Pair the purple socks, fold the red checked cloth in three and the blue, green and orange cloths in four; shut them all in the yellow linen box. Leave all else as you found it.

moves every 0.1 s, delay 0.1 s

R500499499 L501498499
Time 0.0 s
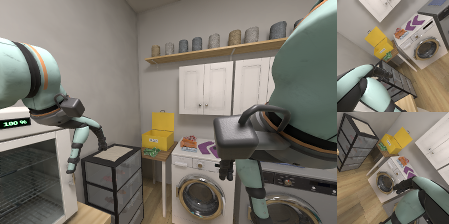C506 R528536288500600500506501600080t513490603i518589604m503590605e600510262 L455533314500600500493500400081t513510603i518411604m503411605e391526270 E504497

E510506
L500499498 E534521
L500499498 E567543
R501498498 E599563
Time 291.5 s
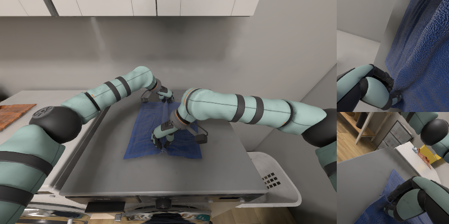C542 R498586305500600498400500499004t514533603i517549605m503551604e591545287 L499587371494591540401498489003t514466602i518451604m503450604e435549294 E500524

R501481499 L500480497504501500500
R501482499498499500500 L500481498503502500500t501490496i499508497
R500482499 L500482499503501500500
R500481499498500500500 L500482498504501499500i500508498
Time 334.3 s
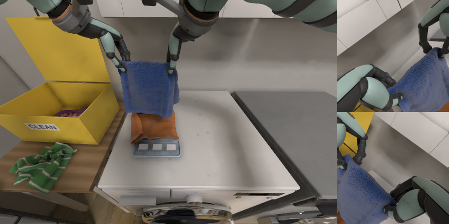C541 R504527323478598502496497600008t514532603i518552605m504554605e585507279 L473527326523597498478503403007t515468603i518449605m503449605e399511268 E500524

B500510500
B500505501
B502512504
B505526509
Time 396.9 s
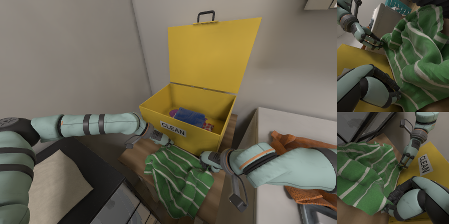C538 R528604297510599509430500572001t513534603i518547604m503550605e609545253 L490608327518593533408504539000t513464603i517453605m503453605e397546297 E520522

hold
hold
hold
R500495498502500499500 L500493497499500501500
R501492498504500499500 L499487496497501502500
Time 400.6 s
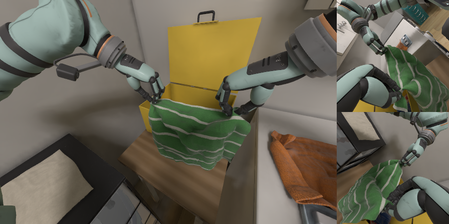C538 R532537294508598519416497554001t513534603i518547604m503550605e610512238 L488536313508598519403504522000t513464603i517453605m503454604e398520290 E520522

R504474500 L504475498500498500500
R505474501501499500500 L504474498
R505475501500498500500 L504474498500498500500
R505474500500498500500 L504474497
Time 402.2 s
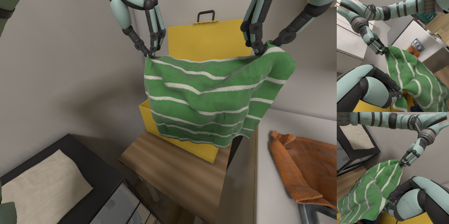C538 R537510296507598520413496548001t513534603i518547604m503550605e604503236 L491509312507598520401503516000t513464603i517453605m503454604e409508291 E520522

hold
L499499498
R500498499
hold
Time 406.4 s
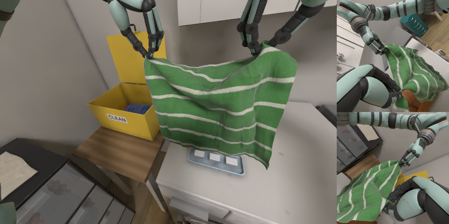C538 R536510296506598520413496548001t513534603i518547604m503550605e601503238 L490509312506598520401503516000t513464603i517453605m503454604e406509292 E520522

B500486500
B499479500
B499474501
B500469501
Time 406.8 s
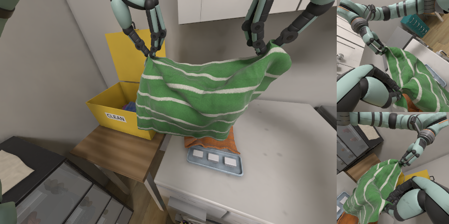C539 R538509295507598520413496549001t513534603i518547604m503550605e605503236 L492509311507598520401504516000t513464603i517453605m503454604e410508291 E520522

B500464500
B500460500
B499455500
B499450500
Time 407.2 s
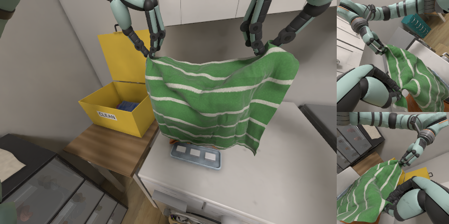C539 R537509296507598520413497549001t513534603i518547604m503550605e604503236 L491510312507598520401504516000t513464603i517453605m503454604e410508291 E520522

B499446501
B500443501
B500440500
B499437500
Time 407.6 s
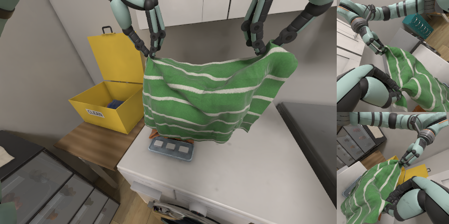C538 R537509296507598520413496549001t513534603i518547604m503550605e604503237 L491509312507598520401503516000t513464603i517453605m503454604e409508292 E520522

B499434501
B499432501
B499430500
B499429500
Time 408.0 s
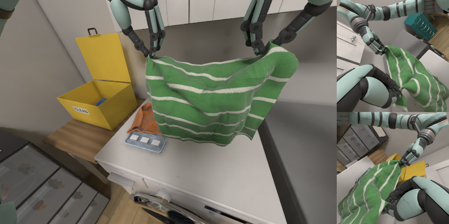C539 R537509296507598520413496549001t513534603i518547604m503550605e604503236 L491509312507598520401504516000t513464603i517453605m503454604e409508291 E520522

B499427500
B499427501
B500427501
B500427500
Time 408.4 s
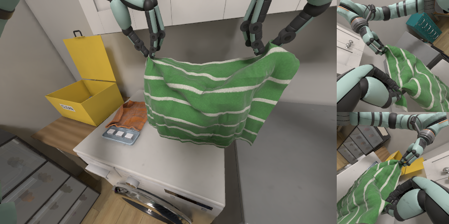C539 R537509296507598520413496549001t513534603i518547604m503550605e603503236 L491510312507598520401503516000t513464603i517453605m503454604e409508291 E520522

B499429500
B499430500
B499432501
B499433501
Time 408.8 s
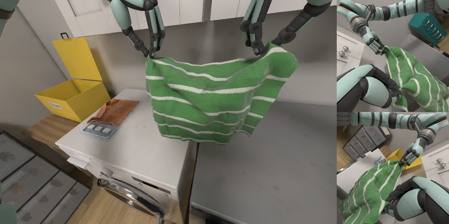C538 R537509296507598520413496549001t513534603i518547604m503550605e603503237 L491509312506598520401503516000t513464603i517453605m503454604e409508291 E520522

B499435500
B499438500
B500442501
B500446501
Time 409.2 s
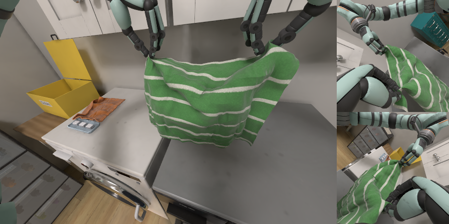C538 R537509296507598520413496549001t513534603i518547604m503550605e603503237 L491509312506598520401503516000t513464603i517453605m503454604e408508292 E520522

B499450500
B499454500
B500458500
B500463500
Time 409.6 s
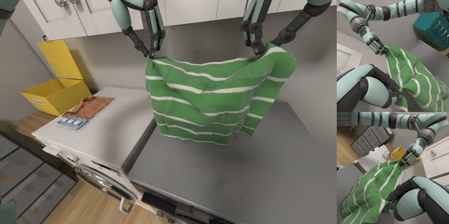C538 R537509296507598520413496548001t513534603i518547604m503550605e603503237 L491509312506598520401503516000t513464603i517453605m503454604e408508291 E520522

B499468500
B499473500
B500478500
B500484501
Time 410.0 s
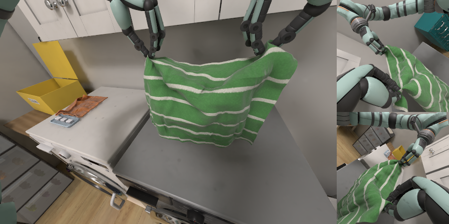C538 R537510296507598520413496548001t513534603i518547604m503550605e603503237 L491509312506598520401503516000t513464603i517453605m503454604e408508291 E520522

B500490501
B500495500
hold
hold
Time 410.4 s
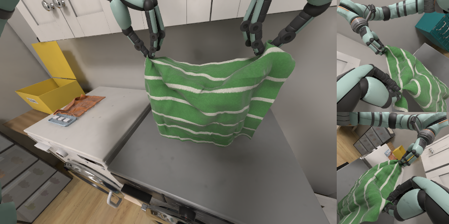C538 R537510296507598520413496548001t513534603i518547604m503550605e603503237 L491509312506598520401503516000t513464603i517453605m503454604e408508292 E520522

hold
hold
hold
hold
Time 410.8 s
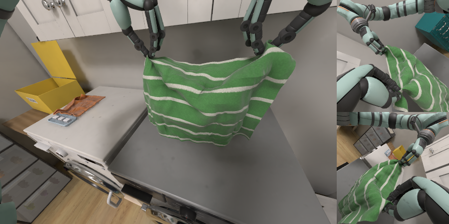C539 R537509296507598520413496549001t513534603i518547604m503550605e604503236 L491509312507598520401503516000t513464603i517453605m503454604e409508291 E520522

E489501
E466503
E439506
E425507
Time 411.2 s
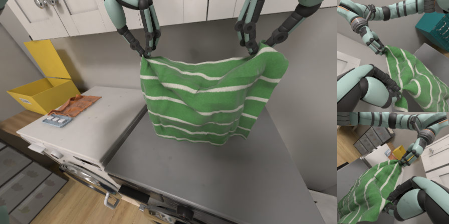C539 R534509297506598520411496545001t513534603i518547604m503550605e603503241 L487509311506598520401503511000t513464603i517453605m503454604e406508287 E517522

E434507
hold
hold
hold
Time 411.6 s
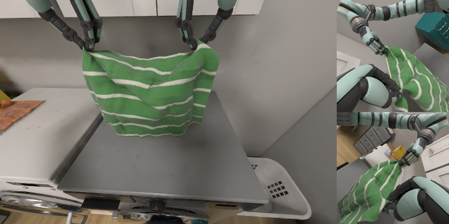C542 R514508303500598521402496519001t513534603i518547604m503550605e595502267 L465508304500598521401503485000t513464603i517453605m503454604e393507260 E501524

hold
hold
hold
hold
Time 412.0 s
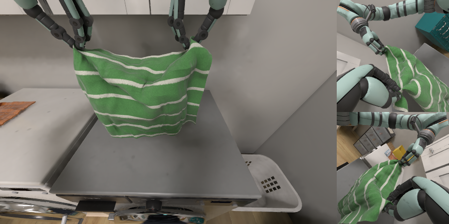C542 R512508304500598521402496517001t513534603i518547604m503550605e594501269 L464508304500598521402503483000t513464603i517453605m503454604e392507258 E500524

hold
hold
hold
hold
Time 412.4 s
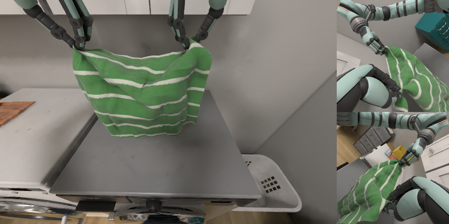C542 R512508304500598521402496517001t513534603i518547604m503550605e594501269 L464508304500598521402503483000t513464603i517453605m503454604e392507258 E500524

hold
hold
hold
hold
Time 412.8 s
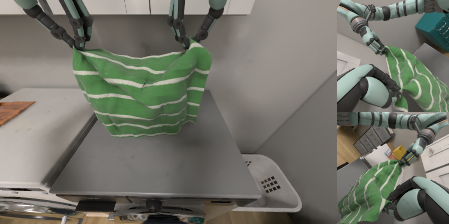C542 R512508304500598521402496517001t513534603i518547604m503550605e594501269 L464508304500598521402503483000t513464603i517453605m503454604e392507258 E500524

hold
hold
hold
R504509495499500500500 L503509495499500500500
R507519491 L506519492
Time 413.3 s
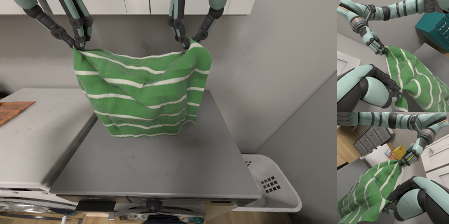C542 R512508304500598521402496517001t513534603i518547604m503550605e594501269 L464508304500598521402503483000t513464603i517453605m503454604e392507258 E500524

R508522491498500500500 L508522491498501500500
R508522491498500500500t500504499i499496499m500498500 L508521491
R508522491498500500500t500503499i499497499m500499500 L507522491498500500500
R508522490498501500500t500504499 L507522491498500500500
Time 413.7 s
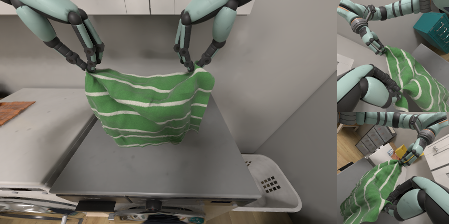C542 R515518300500598519402497517001t513534603i518547604m503550605e601506268 L466518300500598519401503483000t513464603i517453605m503454604e389510257 E500524

R508522490498501500500t501503499i500497499 L507521491498501500500
R508522490497500500500t501505498i500496499m500498499 L507521491498501500500
R508522491t501503499i500497499m500499499 L507522491498500499500
R507521493498500500500 L507522493498500499500
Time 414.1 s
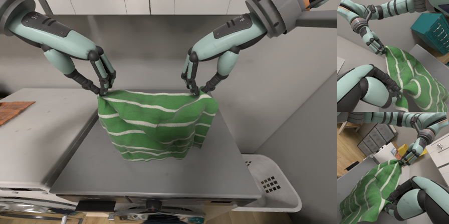C542 R519528296500599516402497518001t513534603i517547605m503549605e607511267 L469528297500599516401502484000t513464603i517453605m503454604e387513256 E500524

R504519502m500499500 L504519502
R502518511 L502518512
R501518515 L501518516e504505509
R502517517 L501517517
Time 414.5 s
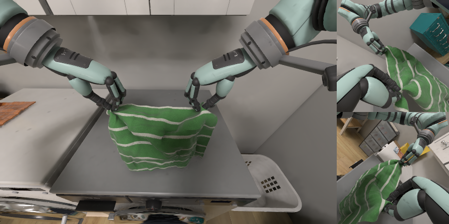C542 R520538298500599514402497519001t513534603i517547605m503549605e610516267 L471538298500599514401503484000t513464603i517453605m503454604e386516258 E500524

R502514517 L502514517
R501513518e496506507 L502513518
R501512519e496508508 L501512519
R501512519t501505498i500496498e495509509 L500512519t501495498i500505498m500501500
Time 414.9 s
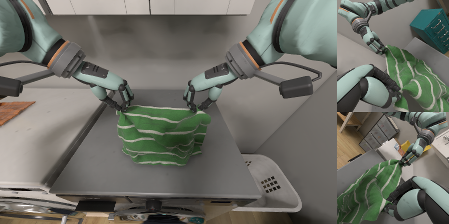C542 R521545306500599514402497518001t513534603i517547605m503549605e609519269 L472545306501599514401503484000t513464603i517453605m503454604e388519262 E500524

R501513520t501507498i500495498m500498499e495511510 L501512519t501493498i500506498
R501512520t501505498i500496499e494510510 L501512519t501492497i500507497m500502500
R501513519t501507498i500495499 L501514519t501491497i500508497
R501515518501500500500t501508497i499493498 L501515518501500500500t501489495i499510496m500502499
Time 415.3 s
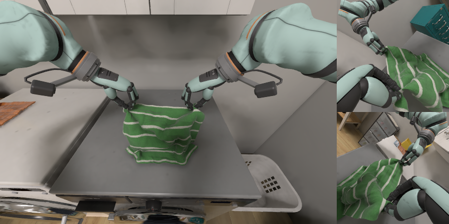C542 R522551315500599514402497518001t513535603i518547605m503549605e608523273 L472551315501599514401503484000t513464603i518453605m503455604e390522266 E500524

R501515518502500500500t501510496i499492497m500497499 L501515518t501488495m500502499
R501515518t500506498i499495498m500498499 L501515518502500500500
R501515518502500500500t500504499i500496499m500499500 L501515518
R501515518t501505499 L501515518502500500500
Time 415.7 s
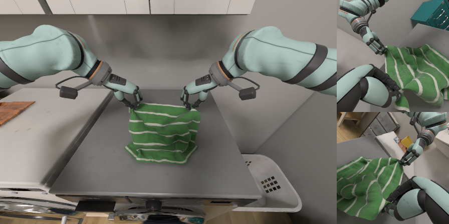C542 R522559324500599515402497518001t513534603i517547605m503549604e606528276 L473559324501599515401503484000t513463603i517453605m503457603e393526271 E500524

R501515518502500500500 L501515518t501490496
R501515518t501507498i500494498m501497499 L501515518502500500500t502489495
R501515516t501509497i499493498 L501515517e509508510
R501515515502500500500t501511496i499492497m500496499 L501514516
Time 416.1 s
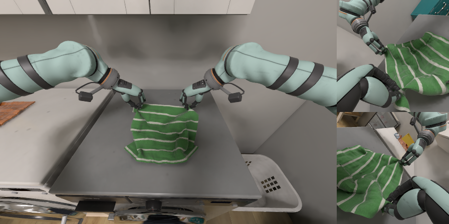C542 R522566332500599517402497518001t513534604i518547605m503549605e603533279 L473566333501599517401503484000t513463603i517453605m503457603e396531275 E500524

R501514515t501510497 L500514515502499500500
R501514516502500500500t501508497i500493497m500497499 L501515515
R500515516t501507498i500494498 L501515515502500500500t501491496i500509496
R500515515t501509497i500493498 L501515516t501492497i500508497m500499500
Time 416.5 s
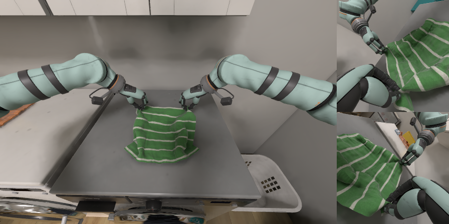C542 R523574340500598519402496518000t513534604i517546605m503548605e601539282 L473574341501598518401504484000t513463603i517453605m503457603e399535279 E500524

R501515515502500499500t501510496i499492497m500496498 L501514515t501491497i500509497
R501513515t501509497i499493497m500497499 L501513514502500500500t501489496i499510496m500501500
R500510512502501500500t500507498i500494498 L500510512i499511496
R500507510t501509497i500493497 L500508511502500500500t501493497i499508497m500500501
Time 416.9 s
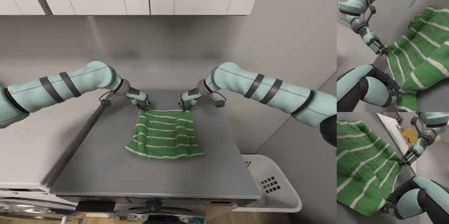C542 R523581347501598520402497518000t513534604i517546606m503548605e597543285 L474581348501598520401504484000t513463603i518453605m503456603e403540282 E500524

R500505509502500500500t501507498i500494498 L500506510t500497499i500506498m500498501
R500505510502500500500 L500505509502500500500
R500506510502500500500 L500505509m500499500
R501505509502500500500 L501505509502499500500
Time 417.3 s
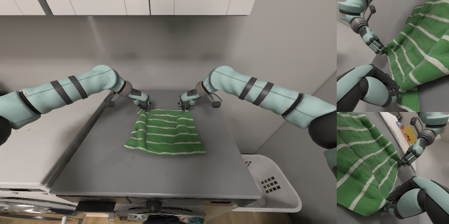C542 R523584353500597522402496518000t513534604i518547606m503548605e594546286 L474585353501597522401504485000t513463603i518453605m503456604e405543284 E500524

R501502504 L501502505
R500499500 L500499501501500500500
hold
L500498498
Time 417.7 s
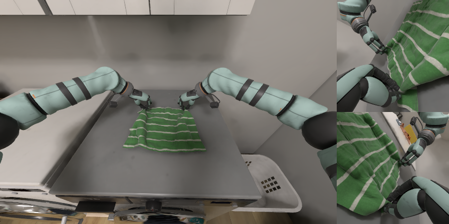C542 R523586355500597524402496518000t513534604i518547606m503548605e593548287 L474586356501597524401504484000t513464603i518453605m503456604e407544285 E500524

hold
hold
R501499499 L501498499t501497499i500505498
R501499500 L502498499t500501500i500502499m500498501
R501499500 L502498499t500506501i500498500m500495501
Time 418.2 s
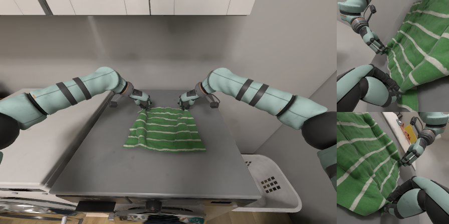C542 R523587355500597524402496518000t513534604i518547606m503548605e593548287 L474586356501597524401505484000t513464603i518453605m503455604e407544285 E500524

L502498500t500507501
R501499499 L502498500t500510501i500493501m500493501
L502498499t500505500i500497500m500497500
R501499500 L502499499t500506500i500494500m500494500
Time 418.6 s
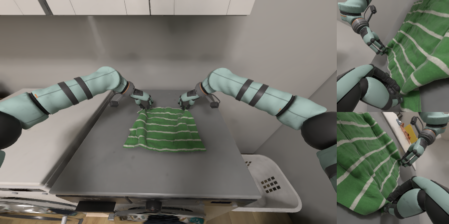C542 R524587356500597524402496518000t513534604i518547606m503548605e593548287 L475586356501597524401505484010t513472604i518449606m503449605e408544286 E500524

R501500500 L502499500t500502500i500499500m500498500
L502498500t500506500i500494500m500494500
R501499499 Lm500496500
R502499500499500500500 L500494500498500500500
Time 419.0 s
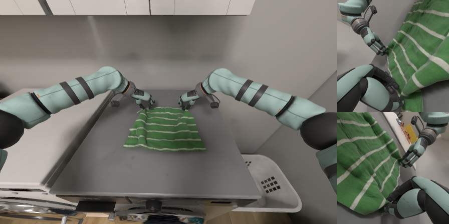C542 R524587356500597524402496518000t513534604i518547606m503548605e593548287 L476586357501597524401505484019t513476604i518445605m503444605e409545286 E500524

R503500500498500500500 L499490501496500500500
R503500501498500500500 L499489501496500501500
R503500501497500500500 L499489500496500501500
R503500500497500500500 L499489500496500500500
